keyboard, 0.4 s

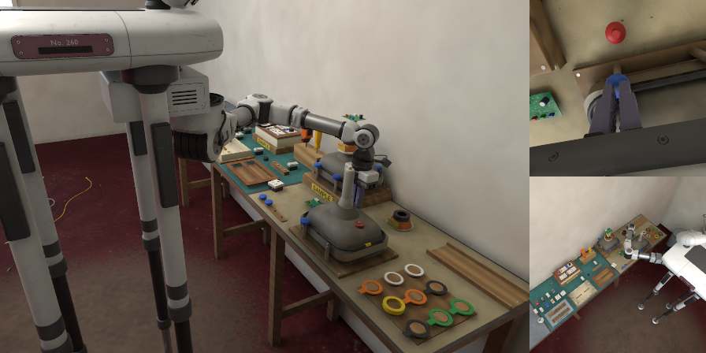R 312 594 1074, -1 100 -2, 46 -1 -89, 6. Base. Camera 1470, 1 43 90, 100 -2 0

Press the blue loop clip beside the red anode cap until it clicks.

> z34
